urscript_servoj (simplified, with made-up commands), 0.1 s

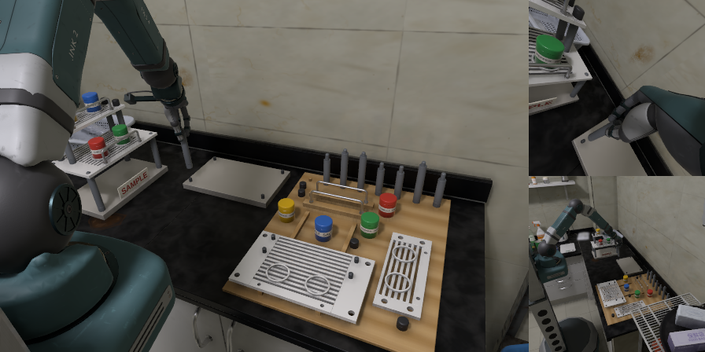R joints -13 44 95 4 0, 676 161 172, 0 0 -100, 97 23 0, 9, tips 15 36 125, 22 60 126, 3 60 125. Torso joints 712. Base. Camera -147 -313 601, 81 24 -53, 25 -97 -6
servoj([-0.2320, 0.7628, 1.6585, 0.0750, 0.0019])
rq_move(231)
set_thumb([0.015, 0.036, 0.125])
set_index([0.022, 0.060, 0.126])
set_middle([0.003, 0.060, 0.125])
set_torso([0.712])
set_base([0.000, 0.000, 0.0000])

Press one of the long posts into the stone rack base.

servoj([-0.2328, 0.7841, 1.6758, 0.0267, 0.0250])
rq_move(255)
set_thumb([0.014, 0.048, 0.121])
set_index([0.021, 0.055, 0.125])
set_middle([0.004, 0.053, 0.123])
set_base([0.000, 0.000, 0.0003])
